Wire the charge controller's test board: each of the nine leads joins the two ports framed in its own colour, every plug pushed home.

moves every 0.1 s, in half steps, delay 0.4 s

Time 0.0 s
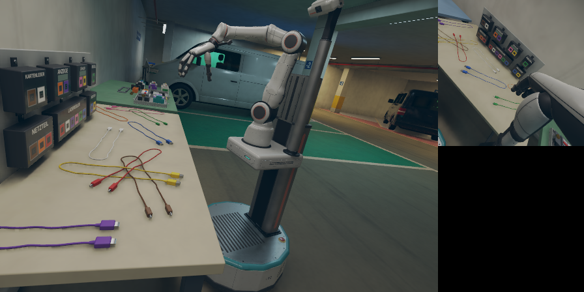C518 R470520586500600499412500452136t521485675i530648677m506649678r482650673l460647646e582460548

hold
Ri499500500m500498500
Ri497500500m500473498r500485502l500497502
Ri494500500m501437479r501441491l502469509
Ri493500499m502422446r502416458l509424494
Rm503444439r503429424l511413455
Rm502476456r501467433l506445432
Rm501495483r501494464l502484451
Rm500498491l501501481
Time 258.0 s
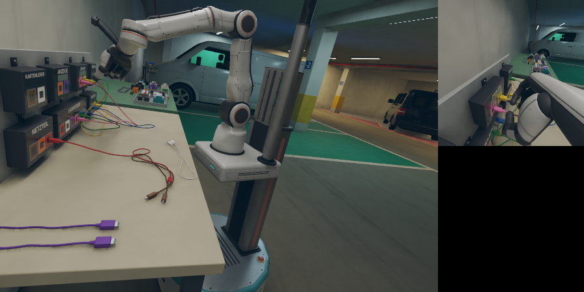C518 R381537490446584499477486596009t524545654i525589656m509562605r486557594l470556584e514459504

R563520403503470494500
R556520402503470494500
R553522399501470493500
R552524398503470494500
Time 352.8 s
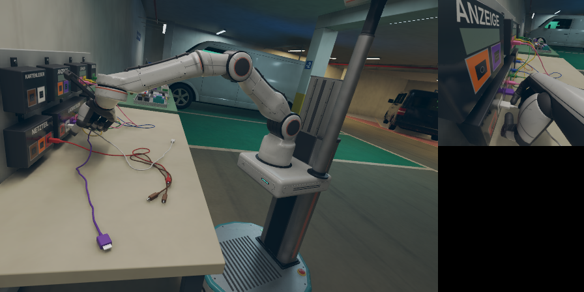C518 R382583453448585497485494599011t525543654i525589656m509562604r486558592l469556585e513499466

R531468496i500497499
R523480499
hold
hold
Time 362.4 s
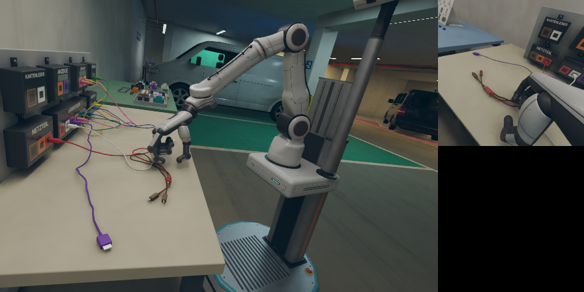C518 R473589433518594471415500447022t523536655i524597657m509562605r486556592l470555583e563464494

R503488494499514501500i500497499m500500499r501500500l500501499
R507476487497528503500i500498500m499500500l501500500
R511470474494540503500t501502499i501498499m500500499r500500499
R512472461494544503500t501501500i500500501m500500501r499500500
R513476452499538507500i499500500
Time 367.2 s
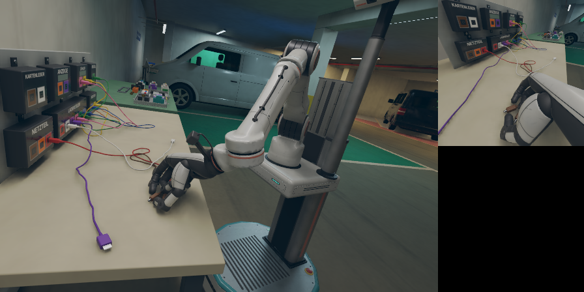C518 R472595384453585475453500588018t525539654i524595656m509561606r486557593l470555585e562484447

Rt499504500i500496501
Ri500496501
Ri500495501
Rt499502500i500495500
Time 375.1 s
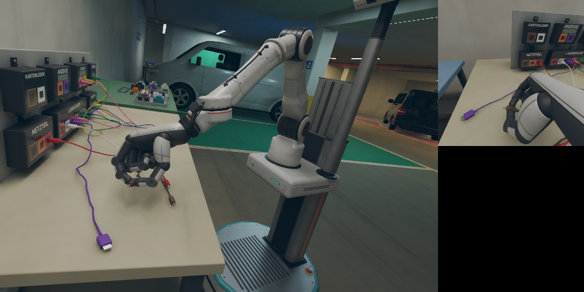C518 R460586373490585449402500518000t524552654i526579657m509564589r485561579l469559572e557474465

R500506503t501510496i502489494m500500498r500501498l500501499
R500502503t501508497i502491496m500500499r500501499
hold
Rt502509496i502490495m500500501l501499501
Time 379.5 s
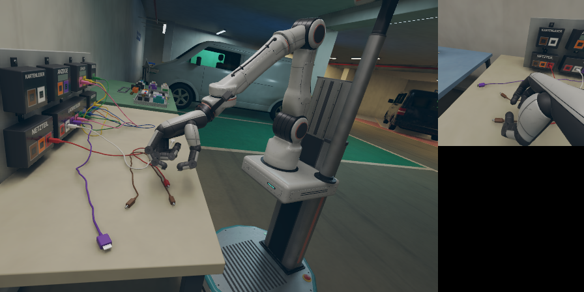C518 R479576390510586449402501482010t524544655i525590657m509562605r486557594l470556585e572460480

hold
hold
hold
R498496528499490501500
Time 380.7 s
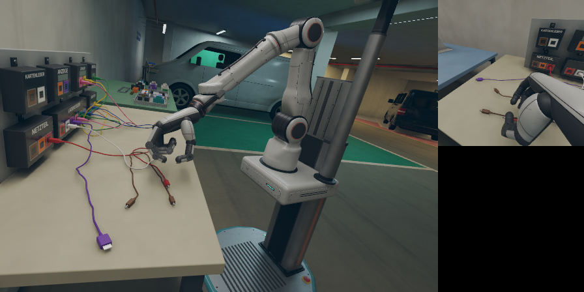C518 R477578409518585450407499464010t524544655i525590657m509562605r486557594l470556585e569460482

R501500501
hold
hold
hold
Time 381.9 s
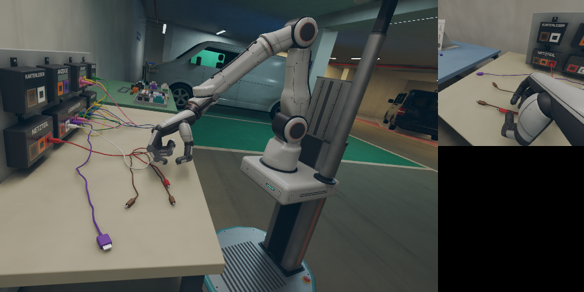C518 R477581412522585451408500460010t524544655i525590657m509562605r486557594l470556585e566460482

R500522494
R504516501
R513508507
R517502511
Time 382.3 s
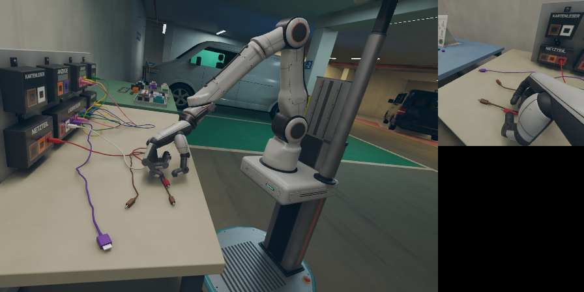C518 R476589405523585452410501457010t524544655i525590657m509562605r486557594l470556585e557463478

R520498514
R522498512
R520502511
R514504508
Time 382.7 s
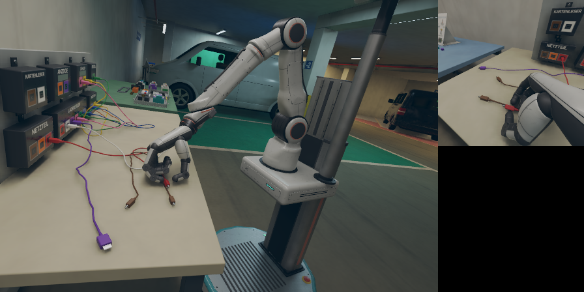C518 R478593406523585452410500457010t524544655i525590657m509562605r486557594l470556585e556463477

R507502507
hold
R501500501
hold
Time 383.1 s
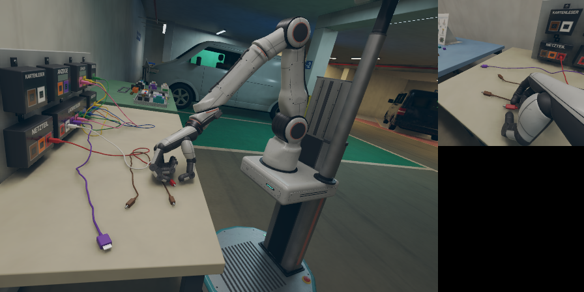C518 R482593408523585452409500458010t524544655i525590657m509562605r486557594l470556585e558462478

hold
hold
R499500504500484500500
R497504506500470500500
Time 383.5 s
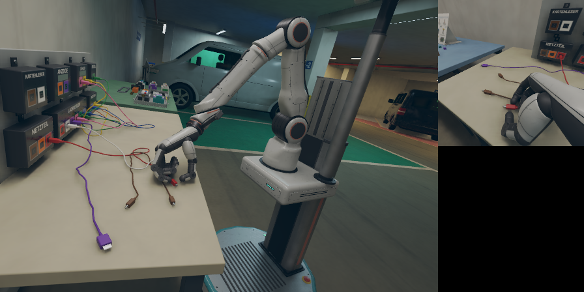C518 R482593408523585452410500457010t524544655i525590657m509562605r486557594l470556585e558462478

R497510506500480500500
R500514503500494500500
hold
Rt499504501i501496501
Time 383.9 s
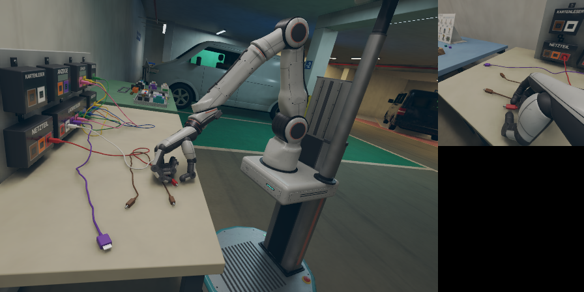C518 R482594409526585454413500450010t524544655i525590657m509562605r486557594l470556585e557463478

Ri500496501
R503510500499500499500i500496501
Rt498503501i500496501
Rt498502500i500496501
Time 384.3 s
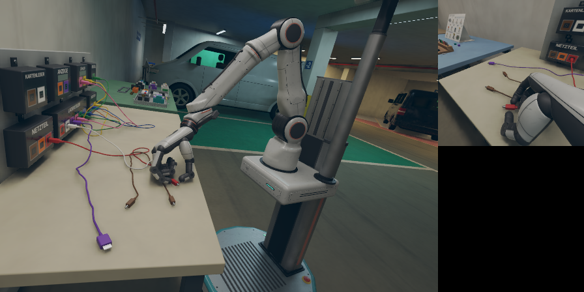C518 R482594409529585456416500445009t526544654i525589656m509562605r486557594l470556585e553464478

Rt498503500i501496501
Rt498503500i501496500
Rt498501499i500498499
Rt499509496i501491495m500500497r500500497l500500497
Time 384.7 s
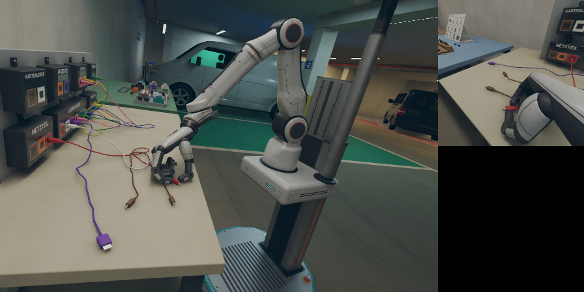C518 R482594409529585456417500445003t527548655i526583656m509562605r486557594l470556585e553464478

Rt500516493i503485492m500499495r500500496l501500496
Rt500518492i503484491r500500496
Ri503484492m500500495r500500496l501501496
Rt500517492i502484491m500500495r500500496
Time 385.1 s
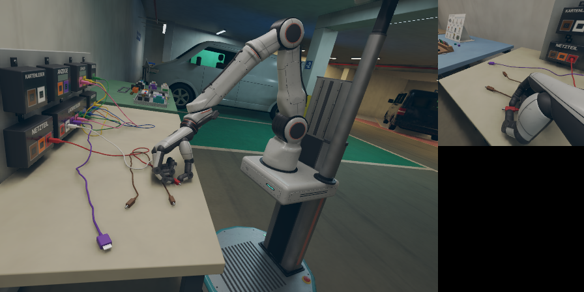C518 R482595409529585456417500445000t527550653i526580655m509562604r486557594l470556584e553464478

Rt500518492r500500496l501501497
Ri497484491m500500496r500501496l500501497
Rm500500496r500501496l500501497
hold
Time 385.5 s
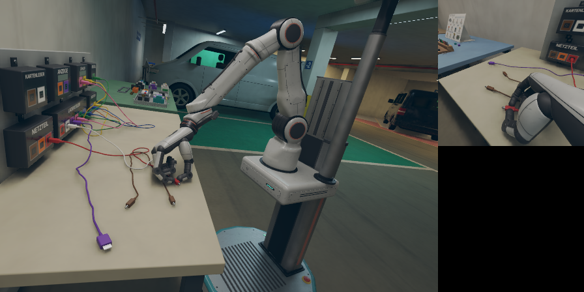C518 R482595409529585456417500445000t527551653i531579655m509561599r486557589l470556580e553464478

Rm500501497r500501496l500501497
hold
R503504500m500502498r500501497l500501497
R503492500m500502498r499502498
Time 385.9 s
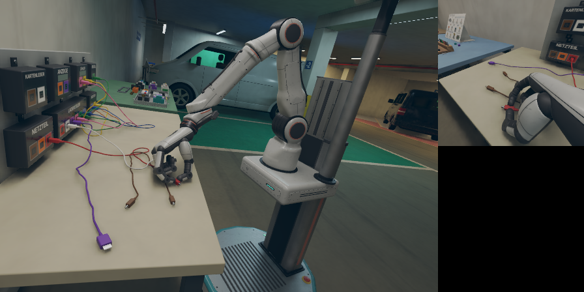C518 R482595409529585456417500445000t527552653i531578656m509561593r486558584l470558576e553464478

R503478500
R500464500t501515493i498485492m500501498r499502498l500501499
R497456503500506503500t500511496i497489495m500501498r500502498
R488446510503520508500t500509496i497491495
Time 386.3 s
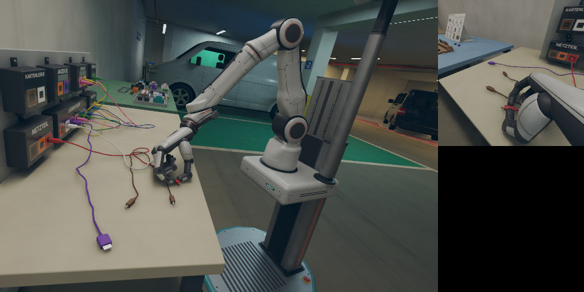C518 R482595409529585456417500445000t527552653i531579656m509563590r486559581l469559573e553464478

R476444516506532511500t500512495i499488493
R462452522507540510500t502514494i502486492m500499501
R450466527507544507500t502516493i503484491l501500501
R442476530507544507500t503518491i504483489r499500500
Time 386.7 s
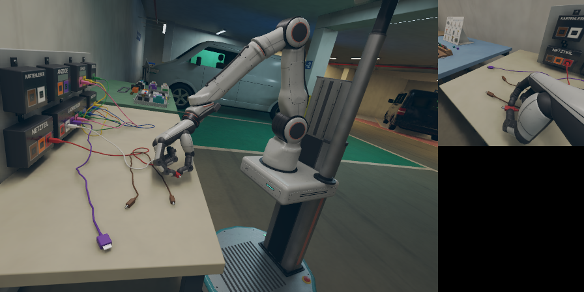C518 R480585410524586455413498451000t525552654i527579657m509565588r486561579l468560571e563461481

R434480532507544507500t502518491i502482489
R429484532510544507500
R423488535510544507500
R418488535510546507500
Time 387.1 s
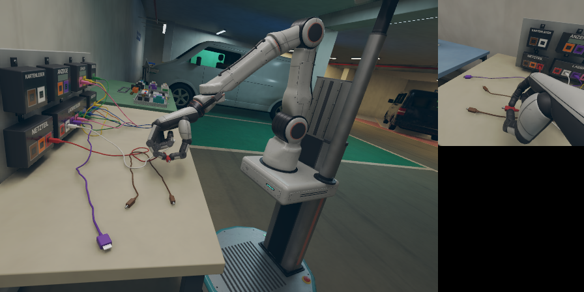C518 R469577416504589455402495481000t524552654i526579657m509564589r486562579l469560572e573459483

R415490538510548507500
R418494535509548505500
R416496534506550505500
R418498532503550506500
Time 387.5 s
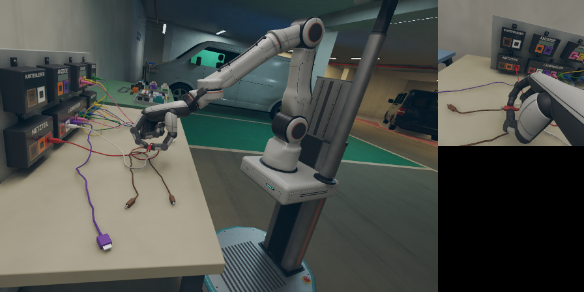C518 R454576423489591461401491509000t524552654i532579657m509564589r485561579l469560572e571459482

R419500531502550507500
R420504529502548507500
R419506528502548510500
R419508525500550511500
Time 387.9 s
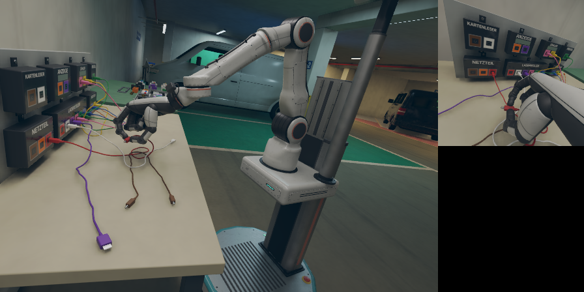C518 R432574432472592474413488548000t524552654i532579657m509564589r485561579l469560572e558463475

R420508521498548511500
R423510518496548513500t504518491
R424512517496546513500
R430514511495542514500
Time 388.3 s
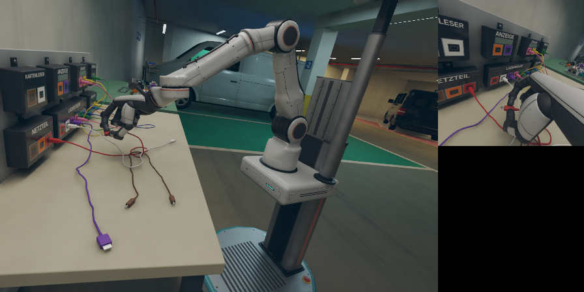C518 R416575438461591485433484572000t524552654i532578657m509564589r485561579l469560572e547468468

R441514505493536513500
R459512500495526511500
R473508499497516509500
R486502500497506506500
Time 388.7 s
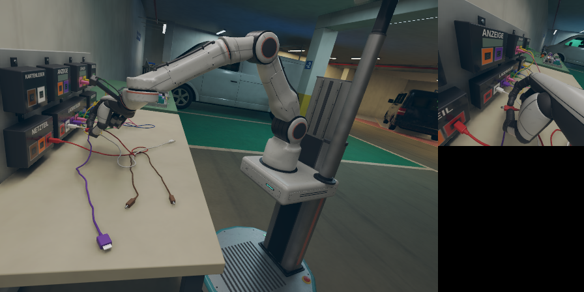C518 R398577442451587497463483591000t525552654i532579657m509564589r485561579l469560572e530481459

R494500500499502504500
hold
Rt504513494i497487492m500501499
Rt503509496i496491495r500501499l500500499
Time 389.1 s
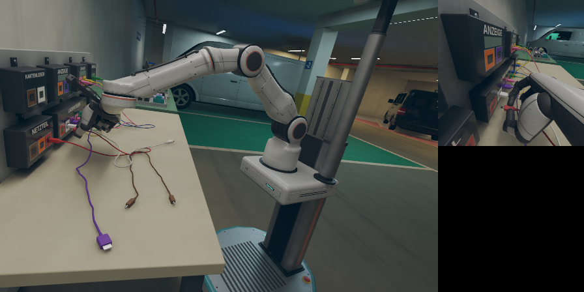C518 R390580443446584503481484597000t525552654i532578657m509564589r485561579l469560572e520493454

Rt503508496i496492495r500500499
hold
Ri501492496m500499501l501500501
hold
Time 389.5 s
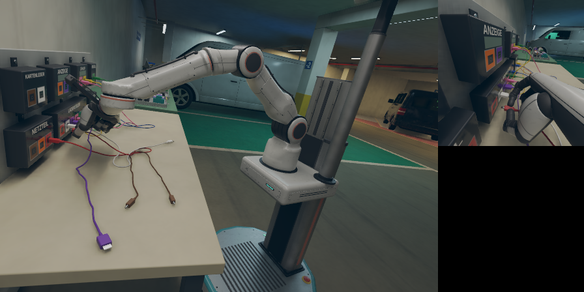C518 R389580442444583503482484597000t525552654i528579657m509565588r485562579l468560572e520494454

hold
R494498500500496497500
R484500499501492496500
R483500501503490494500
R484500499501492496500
